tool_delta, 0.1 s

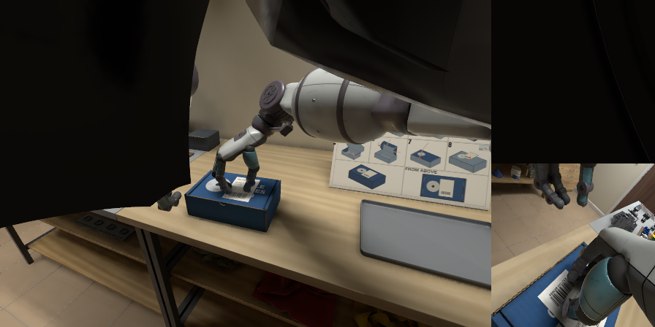R -37 337 556, -2 100 -1, -100 -2 0, 31, tips 22 32 153, 30 84 154, 6 83 154. L -179 272 468, 2 75 66, 27 -64 72, 24, tips 21 -36 153, 30 -80 154, 6 -81 154. Base. Camera 1279, -2 43 90, 100 4 0

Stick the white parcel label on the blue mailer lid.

R501500499500500500499t499500500i500500500m500501500 L500499500t500499500i500500500m500501500 B500500500
